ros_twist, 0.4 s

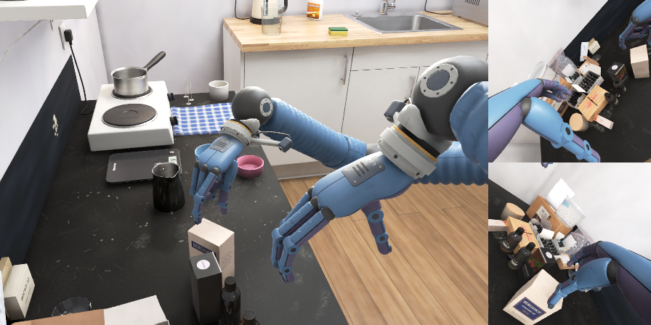R 828 -377 950, 25 25 -94, 66 66 35, 47, tips 15 -2 142, 15 85 142, 6 34 80, -9 31 71. L 701 -93 1084, 0 0 -100, -100 0 0, 116, tips 15 27 139, 23 -111 142, 6 -111 142, -11 -111 137. Camera 896 261 1455, -17 -84 -52, -98 20 1

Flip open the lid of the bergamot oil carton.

right_twist: {linear: {x: -0.008, y: -0.005, z: -0.068}, angular: {x: 0.00, y: 0.00, z: 0.00}}
right_gripper: {position: 0.047}
right_thumb: {thumb_x: 0.000, thumb_y: 0.000, thumb_z: 0.000}
right_index: {index_x: 0.000, index_y: 0.000, index_z: 0.000}
right_middle: {middle_x: 0.000, middle_y: 0.000, middle_z: 0.000}
right_ring: {ring_x: 0.000, ring_y: 0.000, ring_z: 0.000}
left_twist: {linear: {x: 0.000, y: 0.000, z: 0.000}, angular: {x: 0.00, y: 0.00, z: 0.00}}
left_gripper: {position: 0.116}
left_thumb: {thumb_x: 0.000, thumb_y: 0.000, thumb_z: 0.000}
left_index: {index_x: 0.000, index_y: 0.000, index_z: 0.000}
left_middle: {middle_x: 0.000, middle_y: 0.000, middle_z: 0.000}
left_ring: {ring_x: 0.000, ring_y: 0.000, ring_z: 0.000}
